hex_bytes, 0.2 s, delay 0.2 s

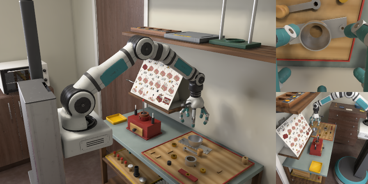R 321 639 1303, 3 100 4, 26 -5 96, 111, tips 0 -64 146, 60 -19 147, 38 52 146, -37 51 147, -60 -19 146. Camera 818, 0 34 94, 100 0 0

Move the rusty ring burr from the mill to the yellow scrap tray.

9DD87569E7A07D89124A3800800800800800800800800800800800800800800800
